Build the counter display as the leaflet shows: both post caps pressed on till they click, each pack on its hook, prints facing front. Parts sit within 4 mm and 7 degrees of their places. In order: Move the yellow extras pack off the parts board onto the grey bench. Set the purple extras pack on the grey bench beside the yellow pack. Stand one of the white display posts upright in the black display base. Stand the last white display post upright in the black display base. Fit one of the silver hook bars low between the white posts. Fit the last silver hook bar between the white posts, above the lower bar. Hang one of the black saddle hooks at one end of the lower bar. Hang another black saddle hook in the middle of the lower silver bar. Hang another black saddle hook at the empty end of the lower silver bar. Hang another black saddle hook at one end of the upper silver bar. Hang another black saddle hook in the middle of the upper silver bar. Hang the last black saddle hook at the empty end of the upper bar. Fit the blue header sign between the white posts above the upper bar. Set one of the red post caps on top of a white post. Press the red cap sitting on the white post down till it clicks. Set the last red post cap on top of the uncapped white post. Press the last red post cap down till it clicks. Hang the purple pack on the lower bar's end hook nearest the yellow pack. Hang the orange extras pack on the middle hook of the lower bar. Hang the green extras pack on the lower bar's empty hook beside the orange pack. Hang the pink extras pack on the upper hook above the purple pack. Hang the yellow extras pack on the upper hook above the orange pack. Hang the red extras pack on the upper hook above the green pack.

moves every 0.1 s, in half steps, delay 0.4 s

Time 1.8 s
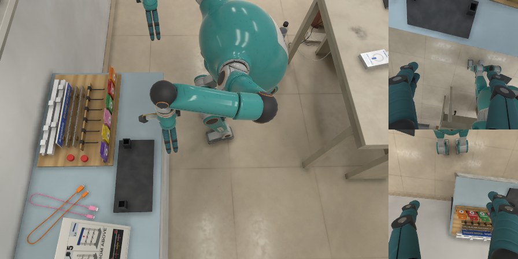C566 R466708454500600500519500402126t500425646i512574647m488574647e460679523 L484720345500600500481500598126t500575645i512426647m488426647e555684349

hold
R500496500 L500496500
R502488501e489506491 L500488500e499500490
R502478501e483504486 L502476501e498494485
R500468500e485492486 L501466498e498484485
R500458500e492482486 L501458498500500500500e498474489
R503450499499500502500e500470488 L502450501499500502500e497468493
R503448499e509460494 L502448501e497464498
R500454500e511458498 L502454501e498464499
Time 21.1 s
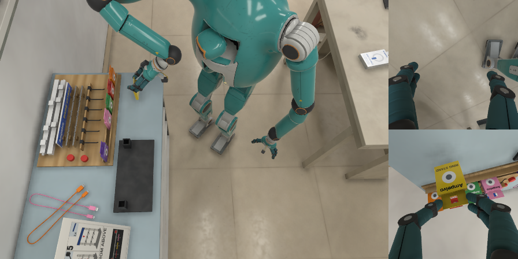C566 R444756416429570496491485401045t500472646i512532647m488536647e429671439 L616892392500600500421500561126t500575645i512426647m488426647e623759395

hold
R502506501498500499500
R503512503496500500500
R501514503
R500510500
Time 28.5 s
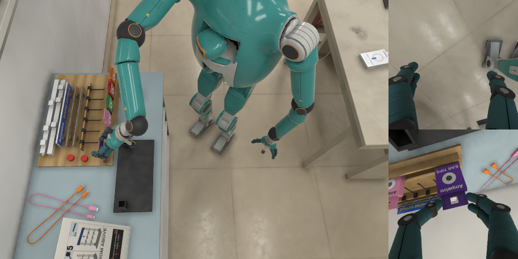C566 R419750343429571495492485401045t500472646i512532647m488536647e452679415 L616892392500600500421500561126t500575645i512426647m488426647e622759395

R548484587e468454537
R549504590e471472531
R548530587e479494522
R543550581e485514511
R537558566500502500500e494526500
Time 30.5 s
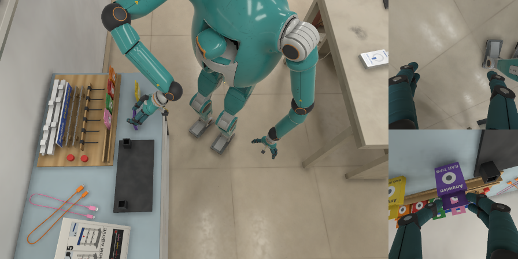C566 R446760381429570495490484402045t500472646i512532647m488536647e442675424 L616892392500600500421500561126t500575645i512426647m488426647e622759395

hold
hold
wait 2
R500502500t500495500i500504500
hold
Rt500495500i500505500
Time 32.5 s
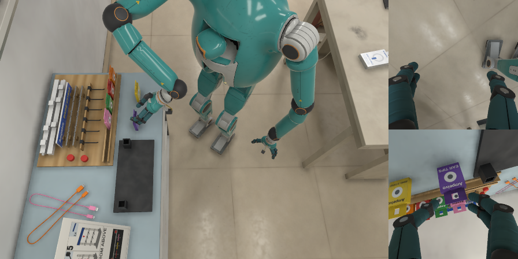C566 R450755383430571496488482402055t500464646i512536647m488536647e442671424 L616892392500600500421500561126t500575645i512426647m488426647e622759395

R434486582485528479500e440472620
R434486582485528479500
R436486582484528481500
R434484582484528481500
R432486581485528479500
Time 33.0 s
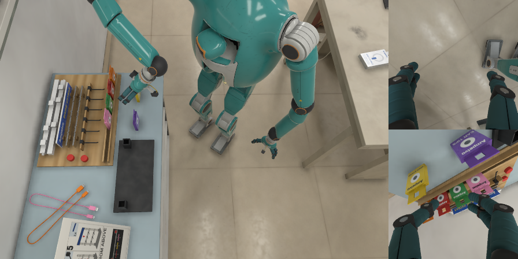C566 R435750404444583500460473412055t500464646i512536647m488536647e424664451 L616892392500600500421500561126t500575645i512426647m488426647e622759395

R432486581485528479500
R430488580484528481500e518486629
R428486579484528481500
R428486575484528481500
R427488577485528479500
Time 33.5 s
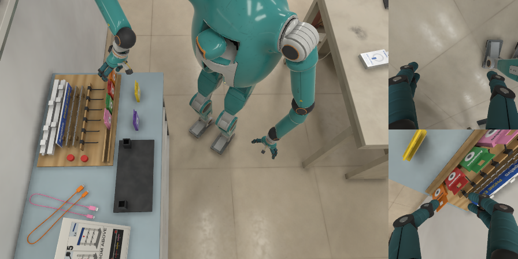C566 R418746426461592500434472431055t500464646i512536647m488536647e418661490 L616892392500600500421500561126t500575645i512426647m488426647e623759395

R426488574484528481500
R426488574484528481500
R425486576484528481500
R425488576484528481500
R427488572484526481500
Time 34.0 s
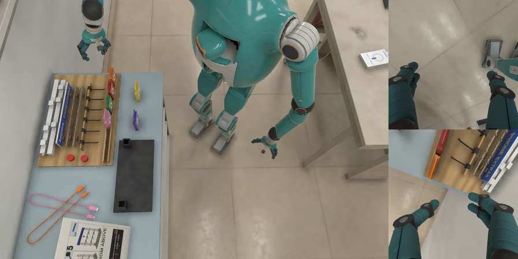C566 R398743447478597493413478456055t500464646i512536647m488536647e427659519 L616892392500600500421500561126t500575645i512426647m488426647e622759395

R426488574485526479500
R429488573484528481500
R436490565485526483500
R447492552490520487500
R469494529494510493500
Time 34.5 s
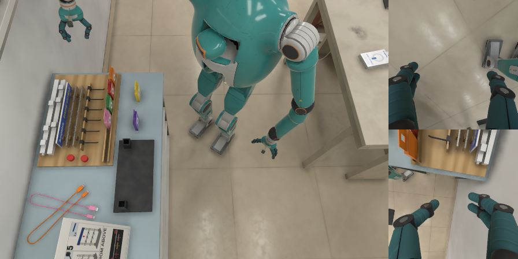C566 R377739467494598482402491483055t500464646i512536647m488536647e432660527 L616892392500600500421500561126t500575645i512426647m488426647e622759395

R490498509
hold
hold
hold
B505504500
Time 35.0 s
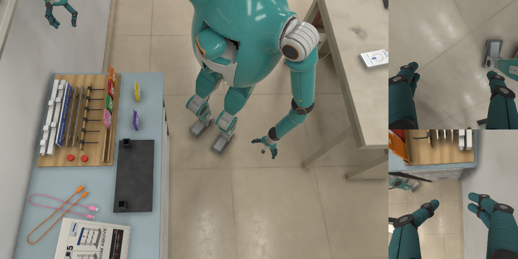C566 R366737478501596474400500497055t500464646i512536647m488536647e430661525 L616892392500600500421500561126t500575645i512426647m488426647e622759395

B513511500
B521518500
B529524501
B534529501
B538532501
B538532500
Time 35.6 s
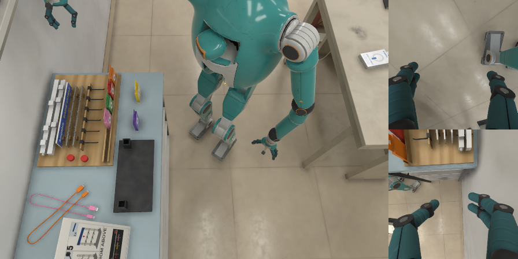C566 R366738474501596474400500498055t500464646i512536647m488536647e431661519 L616892388500600500421500561126t500575645i512426647m488426647e623759388

B536530500
B532527501
B527523501
B520516500
B511509500
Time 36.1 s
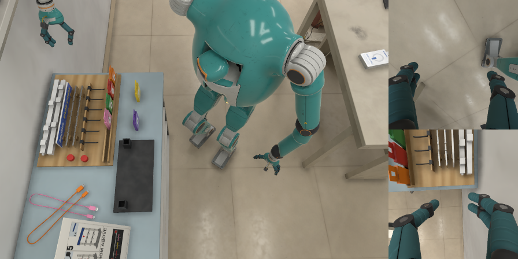C566 R367737447501597474400500497055t500464646i512536647m488536647e431661493 L617892362500600500421500561126t500575645i512426647m488426647e623759362

hold
hold
hold
hold
hold
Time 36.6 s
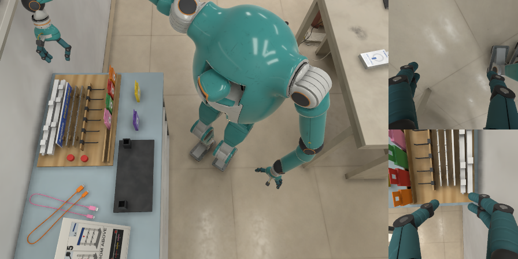C566 R367737432501597474400500497055t500464646i512536647m488536647e431661480 L617892347500600501421500561126t500575645i512426647m488426647e624759350

hold
hold
R493522502t500503500i500496500m500497500
R485544500t500511500i500488500m500488500
R479562498t500505499i500496499m500496499
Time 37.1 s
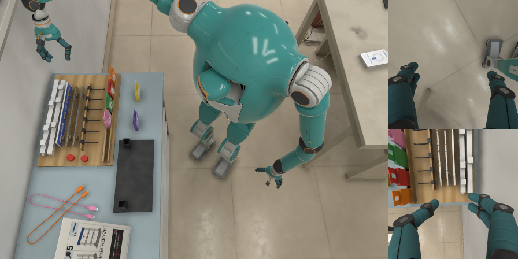C566 R367737433501597474400500497055t500464646i512536647m488536647e431661481 L617892348500600500421500561126t500575645i512426647m488426647e624759351

R473572498t500516496i500488497m500488497
R472576500t500504500i500495500m500495500
R474572500t500509498i500492499m500493499
R477562499t500518494i500485496m500485497
R481550499t500501500i500499500m500499500
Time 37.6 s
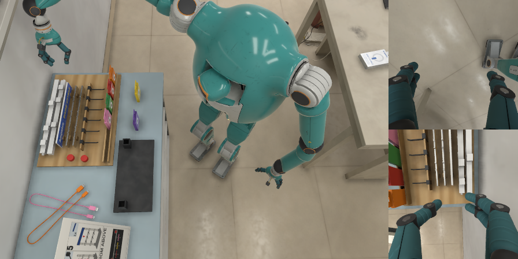C566 R364748433501597474400500497041t500471645i512529647m488529646e426665474 L617892348500600500421500561126t500575645i512426647m488426647e624759351

R489528500t500493503i500504502m500503502
R497510501i500508503
hold
hold
Rt500499500
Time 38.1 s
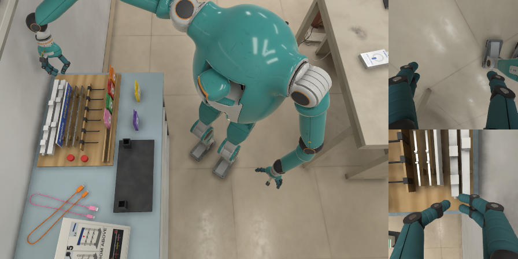C566 R358765433501597474400500497015t500485642i512518644m488518644e421674465 L617892348500600500421500561126t500575645i512426647m488426647e624759351

hold
hold
R499514514
R498530527
R497538525
R497536518500502500500
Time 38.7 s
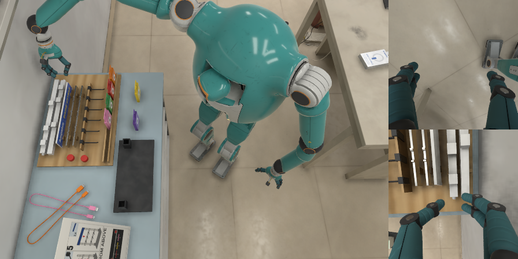C566 R358765433501597474400500497031t500475646i512524647m488524647e421674465 L617892348500600500421500561126t500575645i512426647m488426647e624759351

R499534508e497530501
R500532500500500500500e498530499
R501520486e495522496
R501508470
R501502466
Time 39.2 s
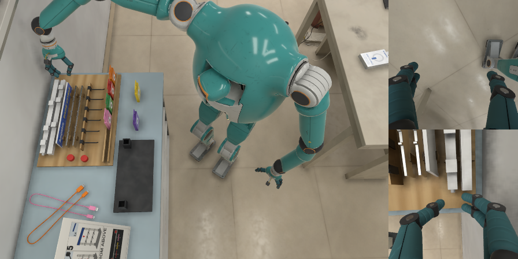C566 R357774438501597474400500498032t500475646i512524647m488524647e420680465 L617892348500600500421500561126t500575645i512426647m488426647e624759351

R501500464
R501500466
R499500470
R500496483
R501492496
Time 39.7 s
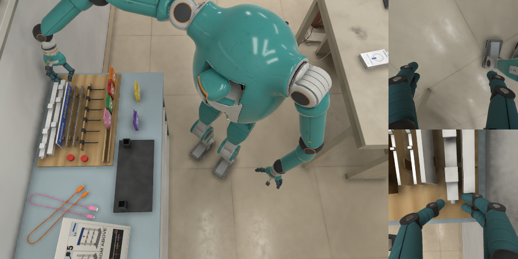C566 R358777431501597474400500498032t500475646i512524647m488524647e420683463 L617892348500600500421500561126t500575645i512426647m488426647e624759351

hold
R499498502
hold
hold
Rt500504500i500496500m500495500
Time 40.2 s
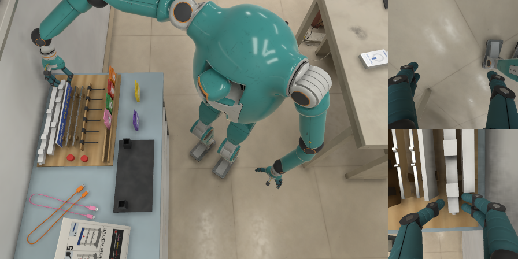C566 R358776427501597474400500498032t500475646i512524647m488524647e419683462 L617892348500600500421500561126t500575645i512426647m488426647e624759351

Rt500512500i500488500m500487500
Rt500512500i500488500
Rt500504499i500497499m500497499
Rt500513494i500491496m500490495
Rt500525486i500482491m500481490
Rt500530482i500477489m500475488
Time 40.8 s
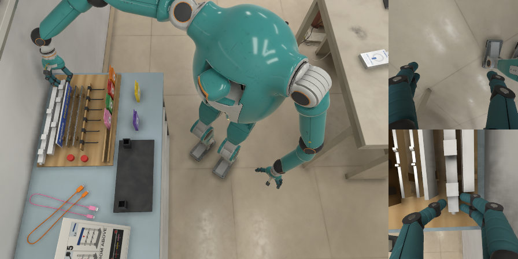C566 R357776427501597474400500498017t500482646i512516647m488516648e419683462 L617892348500600500421500561126t500575645i512426647m488426647e624759351

Rt500530482i500477489m500475488
Rt500530483i500475489m500474488
hold
Ri500475488
R500494500502500501500
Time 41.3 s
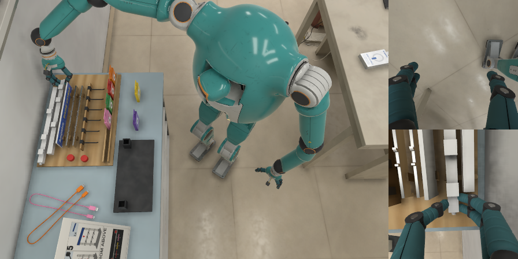C566 R357776427501597474400500498013t500485644i512516646m488515646e419683462 L617892348500600500421500561126t500575645i512426647m488426647e624759351

R502468494511500504500
R505436487520500508500
R510412480529500509500
R511402477532500511500
R512400470533500513500
R515402463535500516500e503454482
R517404457535500516500
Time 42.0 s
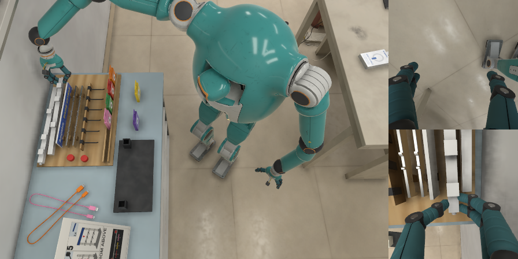C566 R358766426497599484400496498013t500485644i512516646m488515646e421673463 L617892348500600500421500561126t500575645i512426647m488426647e624759351

R519402452535498516500
R521408446535498516500
R523412440533498515500
R525414432533498515500
R525418430533498513500e499470409
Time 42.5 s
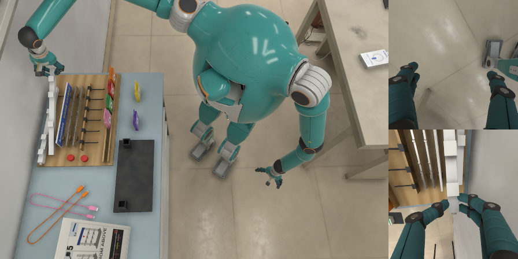C566 R362739417482597516402483494013t500485644i512516646m488515646e422661459 L617892348500600500421500561126t500575645i512426647m488426647e624759351

R528422429533500513500
R526424429533498515500
R510428435529488514500
R495432447526480510500
R492434450522474509500
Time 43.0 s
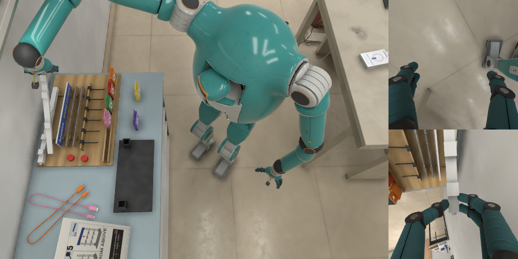C566 R368715401468584545405472485013t500485644i512516646m488515646e421654437 L617892348500600500421500561126t500575645i512426647m488426647e624759351

R497440447518468509500
R516444438516466508500
R534448425516468508500e530464456
R548458418516470508500e538460448
R555464414514470508500e536468447
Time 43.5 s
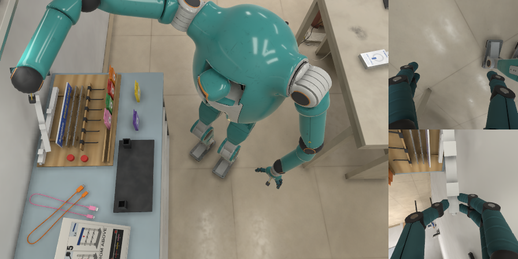C566 R369696385451566557413468462013t500485644i512516646m488515646e425649420 L617892348500600500421500561126t500575645i512426647m488426647e624759351

R559472416515472506500e534482447
R561472417514474508500e540480447
R564472415512474507500e551474443
R564480415513474505500e549482442
R565476416513474505500e547490447
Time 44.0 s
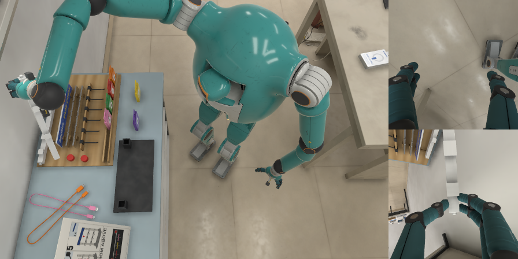C566 R379684363430553548431470434013t500485644i512516646m488515646e434641407 L617892348500600500421500561126t500575645i512426647m488426647e624759351

R566484419513474505500e545498447
R569482418512474507500e550498449
R568488419512474507500e550502449
R571488418512474507500e552506450
R570490420512476507500e556510451
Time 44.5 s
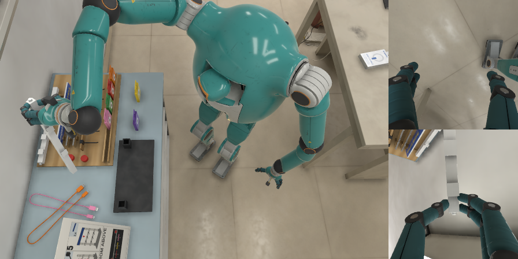C566 R397677340417543536452477416013t500485644i512515646m488516646e448637391 L617892348500600500421500561126t500575645i512426647m488426647e624759351

R572490421513476505500e560512453
R574494422513476505500t500529485i500474488m500473487e561514455
R573498424512476507500e560520457
R575500424512476507500e561524460
R575500429510476506500e562524462
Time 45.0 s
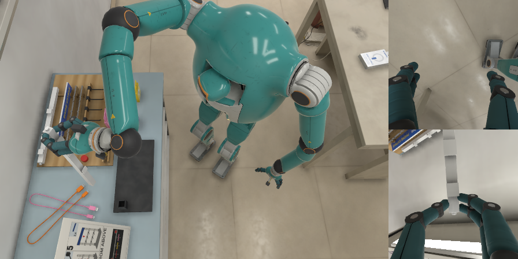C566 R416673318408534520474485405013t500485644i512516646m488515646e463639378 L617892348500600500421500561126t500575645i512426647m488426647e624759351

R570512433511478504500e559532465
R549522453509484506500
R528532472505490504500
R511524489
hold
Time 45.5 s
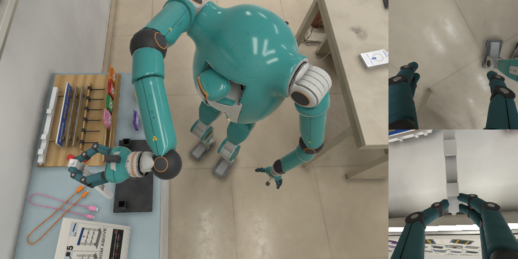C566 R437674296404528502497496400013t500485644i512515646m488515646e480647367 L617892348500600500421500561126t500575645i512426647m488426647e624759351

hold
hold
hold
R501506503500498500500
R503510503500496500500
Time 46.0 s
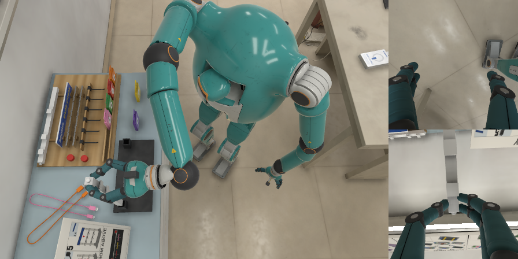C566 R442678291403526497503499400013t500485644i512515646m488515646e483650365 L617892348500600500421500561126t500575645i512426647m488426647e624759351

R503512503
R502514501
R500516500
R500514500
hold
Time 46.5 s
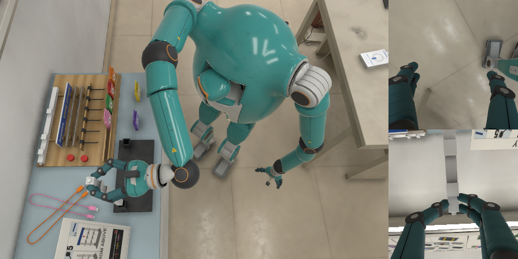C566 R443680291403526495505499400013t500485644i512515646m488515646e481649365 L617892348500600500421500561126t500575645i512426647m488426647e624759351

hold
R500500500
hold
hold
R500502500
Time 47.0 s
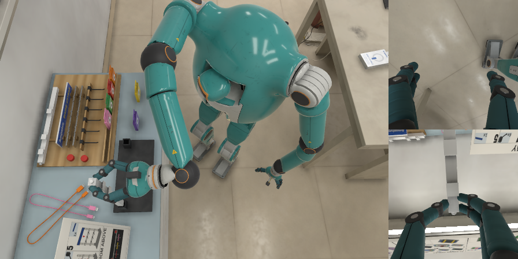C566 R443683292403526495505499400013t500485644i512515646m488515646e481651365 L617892348500600500421500561126t500575645i512426647m488426647e624759351

R500506500
R498508499
R498510499
R500510500
R500510500
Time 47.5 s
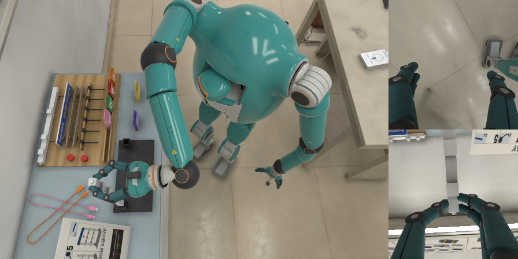C566 R443683291403526495505499400013t500485644i512515646m488515646e481651365 L617892348500600500421500561126t500575645i512426647m488426647e624759351

R500508500
R500508500
R500510500
R500510500
R500510500500498500500
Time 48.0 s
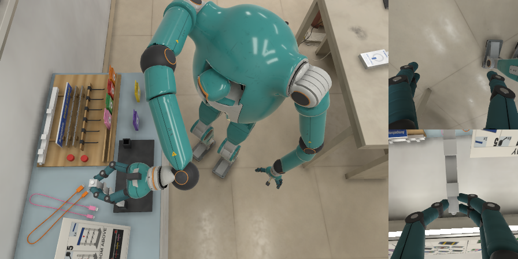C566 R442686291403526495505499400013t500485644i512515646m488515646e480653364 L617892348500600500421500561126t500575645i512426647m488426647e624759351

R500510500
R500510500
R500510500
R500510500
R500510500
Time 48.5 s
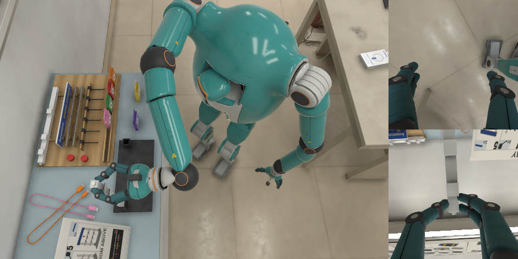C566 R442689291404526495505499400013t500485644i512515646m488515646e480654364 L617892348500600500421500561126t500575645i512426647m488426647e624759351

R498510499
R498510499
R500510500501498498500
R500510500
R500510500e504500500
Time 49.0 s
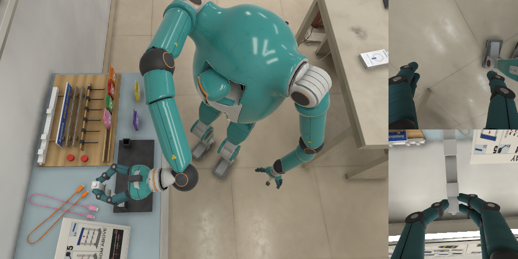C566 R442692291404526495505500400013t500485644i512515646m488515646e479655364 L617892348500600500421500561126t500575645i512426647m488426647e624759351

R500510500
R500508500
R500510500
R500510500
R500510500
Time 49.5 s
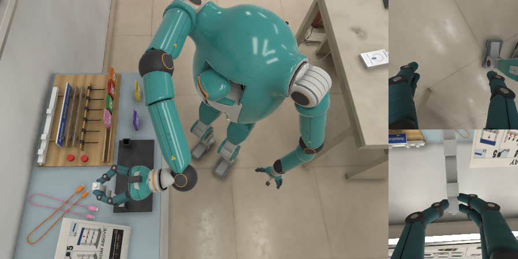C566 R442695291404527494506500400013t500485644i512515646m488515646e480656363 L617892348500600500421500561126t500575645i512426647m488426647e624759351

R500508500500498500500
hold
hold
hold
Rt500522489i500480491m500480491
